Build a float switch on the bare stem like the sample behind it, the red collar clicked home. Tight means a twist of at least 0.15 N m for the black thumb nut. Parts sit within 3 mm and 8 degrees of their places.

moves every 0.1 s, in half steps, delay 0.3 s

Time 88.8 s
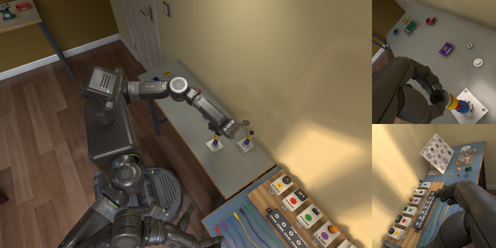C556 R513665275564554555563504422096t515488623i521606624m504606625r487607622l472604602e404681244 L541743400500600500523500403017t516469624i524437625m506436625r490460562l479461556e489683426

L500500500499622498500t500486496r500499497l500499498
L500500500499622498500
L499500503498620501500
L499500503500622500500r499499499l500499499e450498586
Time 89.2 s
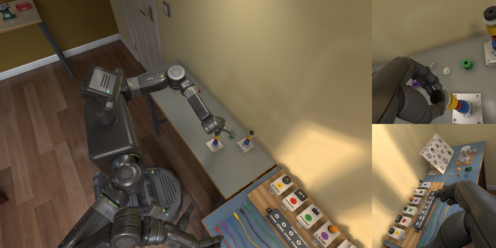C556 R513665275564554555563504422096t515488623i521606624m504606625r487607622l472604602e405681244 L541743400499600499453499412017t516469624i524437625m506436625r490460559l479461554e485681445

L501500502498614501500
L501500502498600501500
L503500501498590501500r500498499l500499499
L503500501498584501500
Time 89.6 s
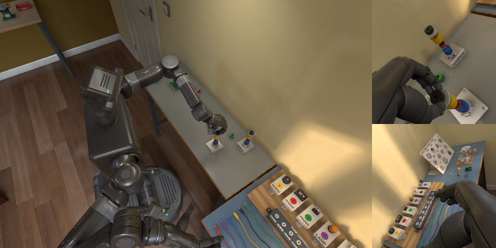C556 R513665275564554555563504422096t515488623i521606624m504606625r487607622l472604602e405681244 L541743400499600500401499487017t516469624i524437625m506436625r490459557l479459552e476681464

L503500503497580499500
L501500504497576499500
L501500504499580498500e507552491
L501498502499586498500e516576474
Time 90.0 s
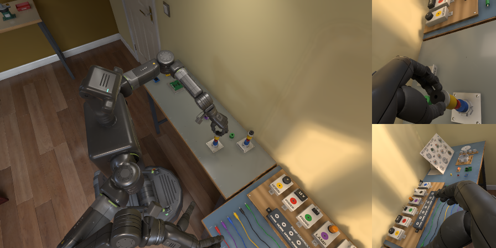C556 R513665275564554555563504422096t515488623i521606624m504606625r487607622l472604602e404681244 L541743400499600501413499549017t516469624i524437625m506436625r490457556l478458551e470682471

L501498502500586500500e524584456
L500500500498562501500
hold
hold
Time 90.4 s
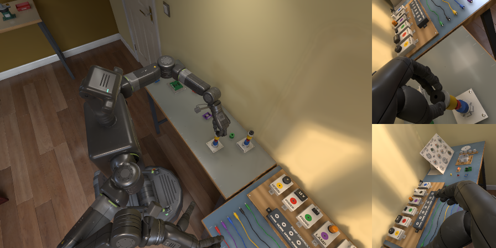C556 R513665275564554555563504422096t515488623i521606624m504606625r487607622l472604602e404681244 L541743400500600500451500587017t516469624i524437625m506436625r490457556l478458551e471692470

hold
hold
hold
hold
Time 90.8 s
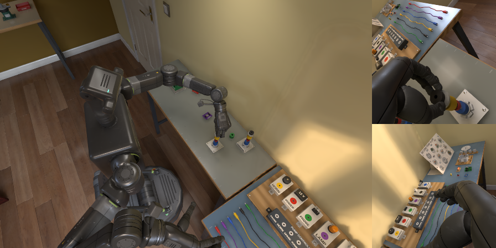C556 R513665275564554555563504422096t515488623i521606624m504606625r487607622l472604602e405681244 L541743399499600499476501597017t516469624i524437625m506436625r490457556l478458551e474699465

L501498504500496500500t499492498i499504499m500504499
L501500504500488500500t500499500i500501500m500501500
L501500504500458500500t500501500i500499500m500499500
L499500503500430500500t500501500i500498500m500498500
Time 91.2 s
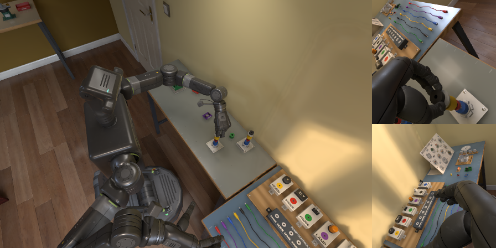C556 R513665275564554555563504422096t515488623i521606624m504606625r487607622l472604602e405681244 L541743400499600499476500597017t516469624i524437625m506436625r490457556l478458551e474699465

L499500503500412500500t501501500i500497500m500498500
L501498502500410500500t501502500i500497500m500497500e484482524
L501498502500410500500t501503500i500498500
L503500501500406500500t500502500m500500499
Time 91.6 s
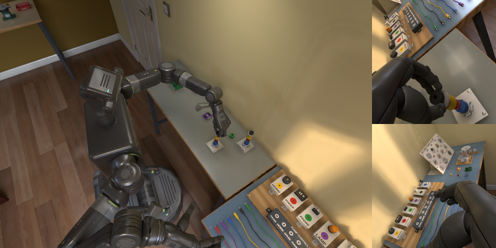C556 R513665275564554555563504422096t515488623i521606624m504606625r487607622l472604602e405681244 L541743400500600500446500584022t515471625i524435625m506434625r490457556l478458551e471697469

L503500501500402500500i500499500m500501500r500502502l500501502
L503498501500396500500t499501500r500501504l500501503
L501498504500388500500m500499501r500503504l501502506
L501500504500382500500m500499500r500501505l500501504
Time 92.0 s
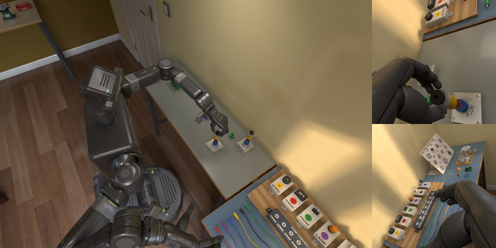C556 R513665275564554555563504422096t515488623i521606624m504606625r487607622l472604602e405681244 L541743400499600500407499536026t516474625i524433625m506432625r490457556l478458551e469694472

L501500504500378500500i499500500r500500504l500500502e550510409
L501500504501376502500r500500504l500500502e548506399
L501500502501378502500r500501503e547476395
L499502503501378504500r500500502e542456393
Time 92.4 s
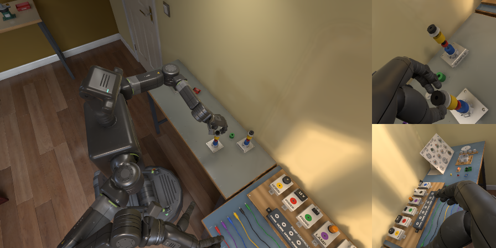C556 R513665275564554555563504422096t515488623i521606624m504606625r487607622l472604602e405681244 L541743400500600499408500462027t516475625i524432625m506432625r490460562l478460556e476695462

L500498504501378502500l501500501e534456394
L499498503501376502500r500500501e523464394
L499500503501378502500e515462395
L499498503501396502500l500501501e510468406
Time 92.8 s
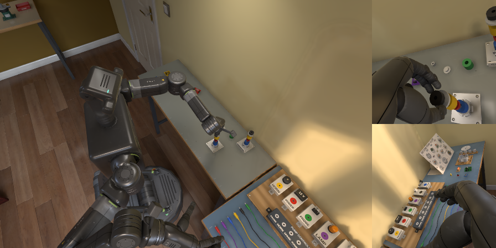C556 R513665275564554555563504422096t515488623i521606624m504606625r487607622l472604602e405681244 L541743400500600499456499410028t515475625i523432625m506432625r490460565l478460558e485692443

L501496502500438500500
hold
L500500504500498500500
Lt500495500i500505500m500504500
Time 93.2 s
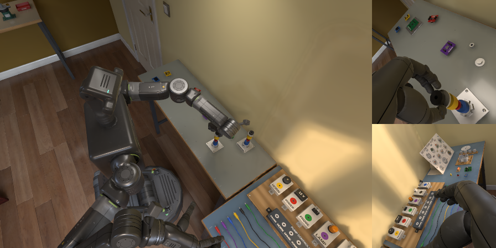C556 R513665275564554555563504422096t515488623i521606624m504606625r487607622l472604602e405681244 L541743400500600500540500408028t515475625i523432625m506432625r490460566l479461559e489685423

Lt500494500m500510500
Lt500494500i500505500m500505500
Lt499500500i500501500m500502500
Lt500494498i500503499m500501499r500500499
